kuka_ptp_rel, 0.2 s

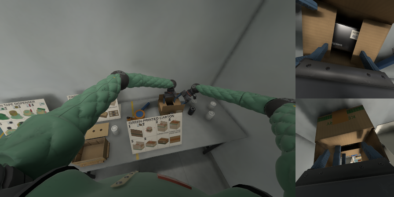R joints 68 45 -97 75 122 -57 -90, 824 -251 911, -14 60 -79, -98 -22 0, 100. L joints 76 1 -111 57 98 -68 -112, 832 -161 887, -17 -4 -99, -23 97 0, 100. Torso joints 915. Base. Camera 149 2 1673, 67 6 -74, 9 -100 0

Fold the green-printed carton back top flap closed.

R: PTP_REL {A1 2.83, A2 3.22, A3 -0.55, A4 3.98, A5 0.22, A6 -0.57, A7 1.12}
R: GRIP(59.7)
L: PTP_REL {A1 0.11, A2 0.06, A3 0.01, A4 0.20, A5 0.00, A6 -0.03, A7 0.12}
SET_torso({t1 -1.2})
